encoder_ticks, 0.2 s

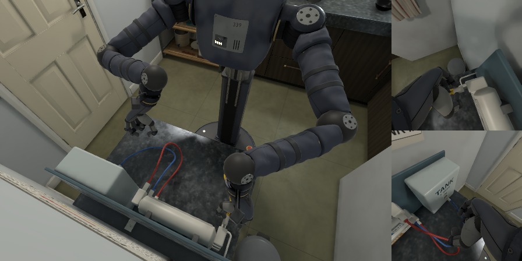R joints 66 33 -67 113 46 -115 146, 528 -136 255, 26 33 -91, 28 -93 -26, 20, tips 17 22 106, 17 71 108, 6 44 74, -10 40 66, -22 40 59. L joints 67 35 -67 82 54 -94 148, 642 214 194, 35 -43 -83, 11 -86 49, 2, tips 17 -34 106, 19 -57 108, 6 -46 62, -10 -44 55, -22 -42 50. Torso joints 819. Base. Camera 783 214 855, -49 -27 -83, -44 90 -4
2800,2419,1291,3336,2569,737,3711,20,17,22,106,17,71,108,6,44,74,-10,40,66,-22,40,59,2809,2444,1286,2986,2661,980,3732,2,17,-34,106,19,-57,108,6,-46,62,-10,-44,55,-22,-42,50,819,0,0,2048

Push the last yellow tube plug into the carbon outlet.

2801,2417,1290,3331,2569,739,3708,20,17,22,107,17,72,108,6,44,74,-10,40,65,-21,40,58,2815,2431,1289,2955,2668,976,3728,0,20,-54,94,23,-36,92,6,-45,63,-10,-44,55,-22,-42,51,819,0,0,2048
